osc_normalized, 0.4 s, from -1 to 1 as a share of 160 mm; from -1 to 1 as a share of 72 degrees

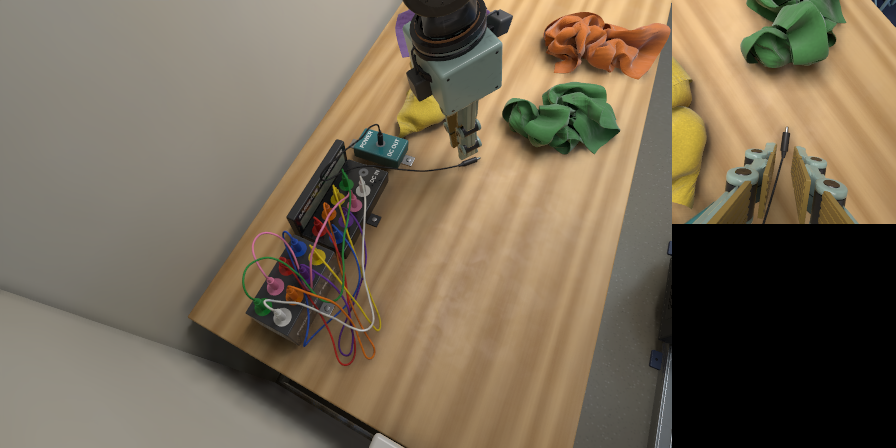R 901 337 78, -17 -18 -97, -73 68 0, 20. Base. Camera 822 806 615, 34 -36 -87, -87 -47 -14

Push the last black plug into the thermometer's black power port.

[-0.024, -0.024, -0.121, -0.003, 0.000, 0.001, 0.77, 0.000, 0.000, 0.000]
